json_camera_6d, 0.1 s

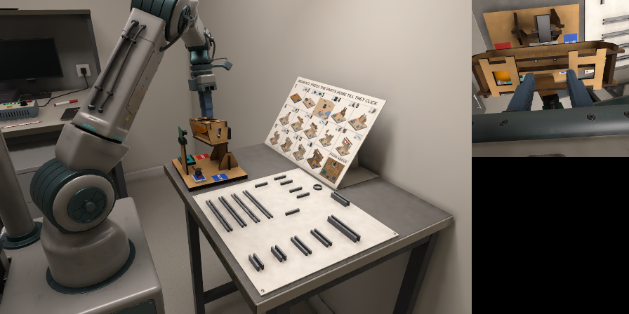R -93 -141 1002, 10 96 25, 40 20 -90, 41. Base. Camera 1370, -1 -90 -43
{"arm": {"position": [-0.093, -0.141, 1.002], "rotation": [0.913, -0.188, 0.362, 0.396, 0.197, -0.897], "gripper": 0.041}, "base": [0.000, 0.000, 0.000]}

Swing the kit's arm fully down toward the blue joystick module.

{"arm": {"position": [-0.080, -0.141, 0.971], "rotation": [0.913, -0.187, 0.363, 0.397, 0.196, -0.897], "gripper": 0.041}, "base": [0.000, 0.000, 0.000]}
